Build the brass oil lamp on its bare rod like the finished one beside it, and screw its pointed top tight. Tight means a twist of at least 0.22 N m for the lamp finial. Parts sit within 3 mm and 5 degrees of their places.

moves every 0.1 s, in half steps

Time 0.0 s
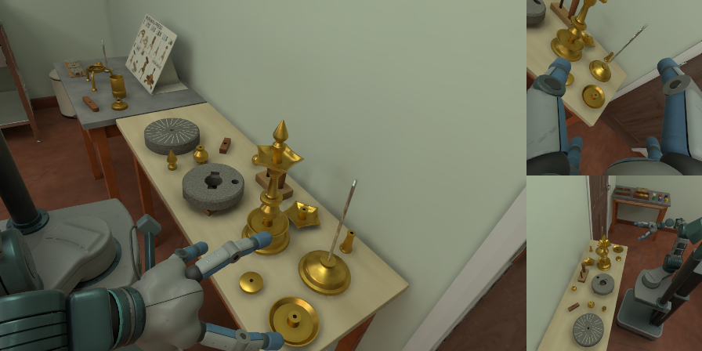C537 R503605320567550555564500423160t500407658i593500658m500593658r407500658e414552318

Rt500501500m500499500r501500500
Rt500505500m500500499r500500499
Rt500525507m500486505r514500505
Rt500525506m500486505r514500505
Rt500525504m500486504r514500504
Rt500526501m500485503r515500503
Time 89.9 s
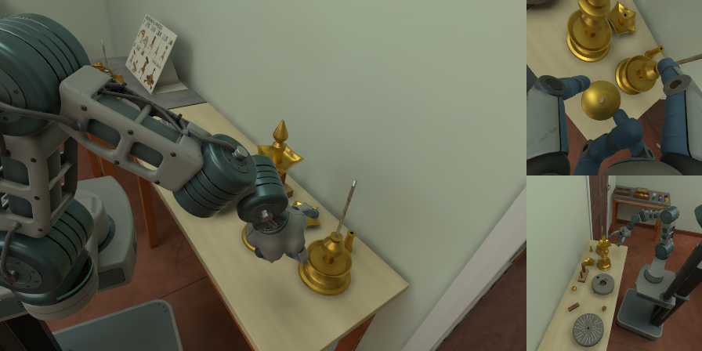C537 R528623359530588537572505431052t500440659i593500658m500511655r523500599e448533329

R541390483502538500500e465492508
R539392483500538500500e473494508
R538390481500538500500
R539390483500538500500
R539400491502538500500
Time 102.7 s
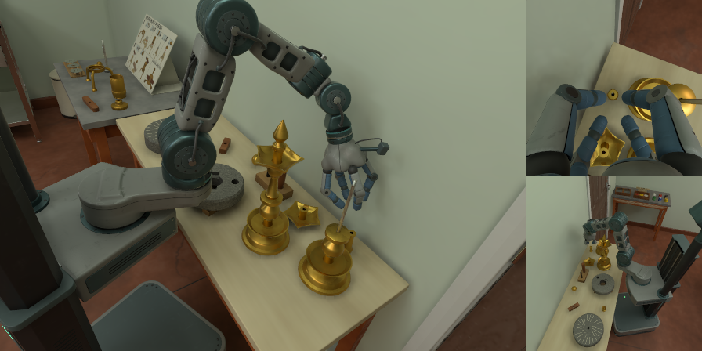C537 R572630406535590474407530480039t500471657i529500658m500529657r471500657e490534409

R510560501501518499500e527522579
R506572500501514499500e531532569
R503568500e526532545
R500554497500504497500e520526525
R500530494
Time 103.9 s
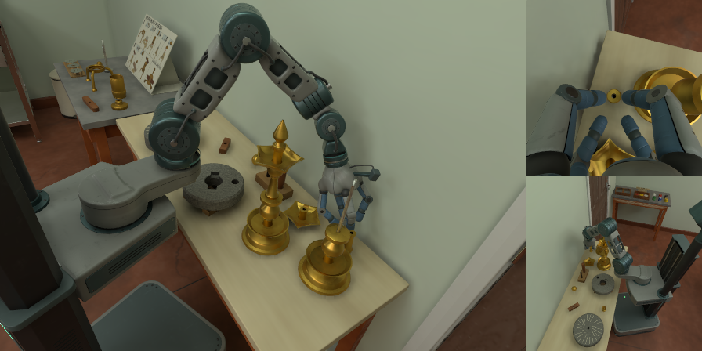C537 R574647406534590472406531488039t500471657i529500658m500529657r471500657e498542423

R515530490
R520544485
R519548483
R514536488
R506522494
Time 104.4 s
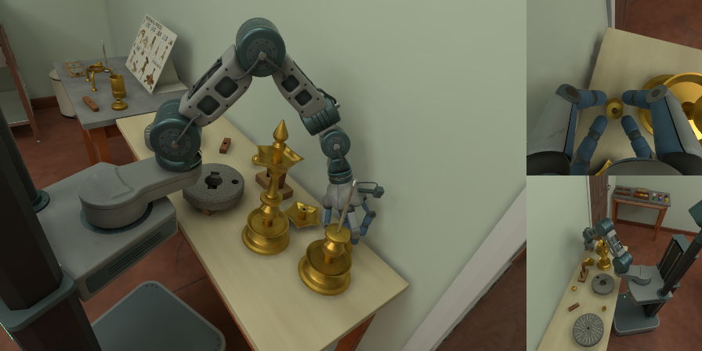C537 R578657402533590472406531488039t500471657i529500658m500529657r471500657e506547422

hold
R499502499500500500500
hold
R500500500
Ri498500499m500499500r501500500
Rt500504500i494500499m500495500r505500500
Ri494500500
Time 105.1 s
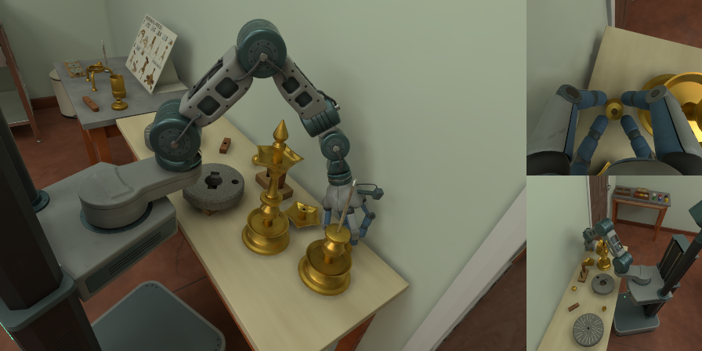C537 R578658402533590472406531488035t500473657i526500657m500527657r473500657e507548422

Rt500504500m500495500r505500500
Rt500504500i496500500m500495500r505500500
Rt500504500i495500500m500495500r505500500
Rt500504500i495500500m500495500r505500500
Rt500504500i495500500m500495500r505500500
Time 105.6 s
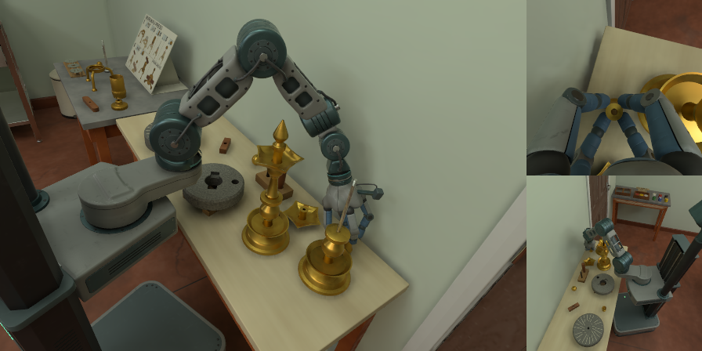C537 R578658402533590472406531488022t500478657i520500658m500520658r480500657e507548422

Rt500504500i501500500m500495500r505500500
Rt500501500i497500499m500498499r502500499
Rt500506497i487500494m500490495r510500495
Rt500510494i479500489m500483490r517500490
Rt500509495i483500491m500485492r515500492
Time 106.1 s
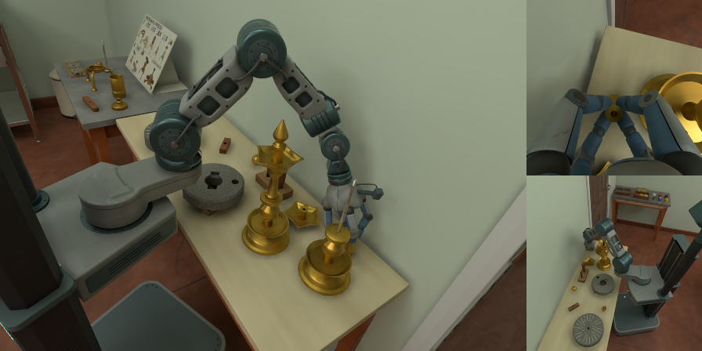C537 R578658402533590472406531488015t500483656i516500656m500517657r483500657e507548422

R500494500i486500493
R500486500m500486492
R500474500i485500492m500485492r516500491
R500462500t500507497m500484492
R500460500t500508496i483500491m500483491r518500490
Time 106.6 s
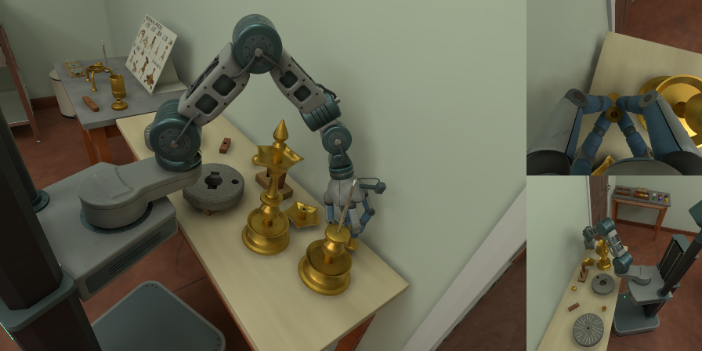C537 R578652402533590472406531488014t500483655i516500656m500516656r483500656e504546421

R500468500t500509495i481500489m500481489r520500488
R500482500t500510495i480500489
hold
R500498500
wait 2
R500482500
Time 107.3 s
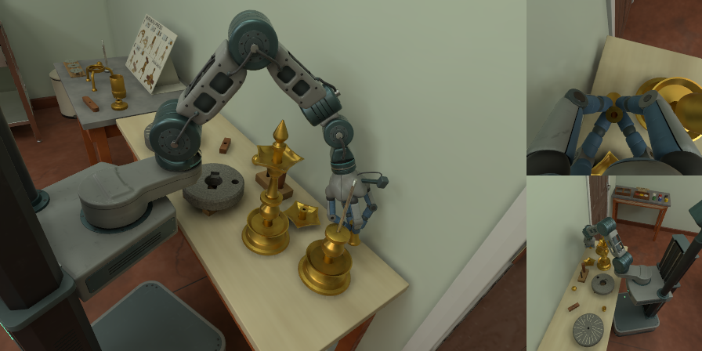C537 R578649402533590472406531488014t500483655i516500656m500516656r484500656e502544421

R500464500
R500432500
R499408501
R499390501
R500386500t500509496m499480488
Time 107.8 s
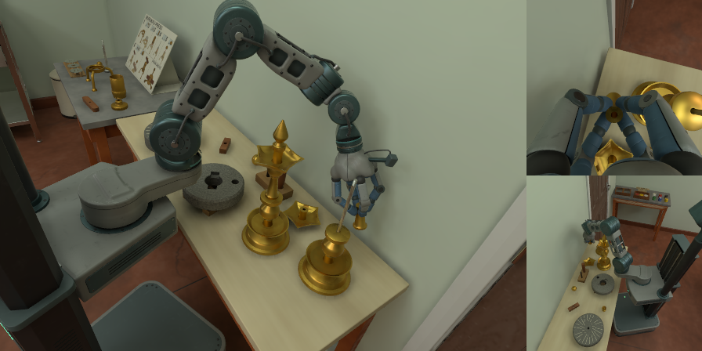C537 R578631402534590472406531488014t500483655i516500656m500516656r484500656e493538421

R501384499
R501384499
R500382500
R499384501
R493390502499498501500
